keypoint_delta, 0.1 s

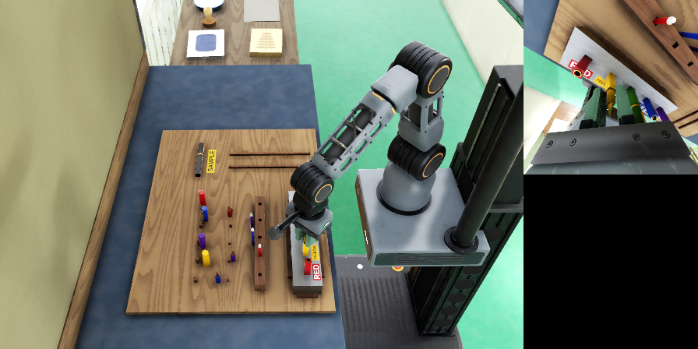R 98 964 698, 0 100 0, -74 0 67, 19. Base. Camera 1088, -1 73 68, 100 1 0

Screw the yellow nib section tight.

R500500501509500517491500482 B500500500
